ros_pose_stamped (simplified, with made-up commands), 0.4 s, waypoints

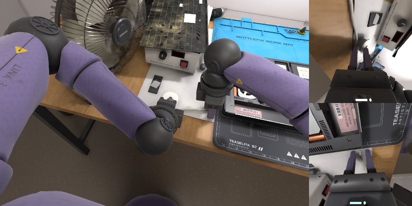R 400 -65 16, -1 -17 -98, -100 1 0, 24. L 374 48 25, 77 -1 -64, 64 -1 77, 14. Camera 134 19 405, 52 15 -84, 27 -96 0
right_pose: {position: {x: 0.3995, y: -0.0649, z: 0.0158}, orientation: {x: 0.702, y: -0.707, z: 0.060, w: 0.064}}
right_gripper: {position: 0.0236}
left_pose: {position: {x: 0.3744, y: 0.0480, z: 0.0248}, orientation: {x: 0.644, y: 0.635, z: 0.300, w: 0.303}}
left_gripper: {position: 0.0140}

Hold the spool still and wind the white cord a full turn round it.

right_pose: {position: {x: 0.4000, y: -0.0648, z: 0.0160}, orientation: {x: 0.702, y: -0.706, z: 0.060, w: 0.064}}
right_gripper: {position: 0.0212}
left_pose: {position: {x: 0.3745, y: 0.0481, z: 0.0223}, orientation: {x: 0.646, y: 0.636, z: 0.298, w: 0.300}}
left_gripper: {position: 0.0151}
